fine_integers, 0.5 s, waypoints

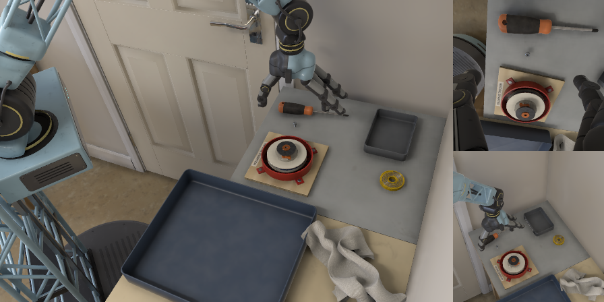R 714 -126 108, 0 -1 -100, 77 -64 0, 148, tips 0 -87 176, 30 125 157, 0 84 179, -30 125 157. Base. Camera 276 -908 936, 19 65 -74, 90 -42 -14
71424,-12619,10838,28426,13263,-87,14768,0,-8713,17648,3034,12486,15673,0,8385,17858,-3034,12467,15681,0,0,0

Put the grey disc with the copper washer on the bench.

70203,-14055,11457,28433,13265,-93,11377,0,-7164,17610,3034,12508,15642,0,6335,17795,-3034,12510,15671,22,-1,-3
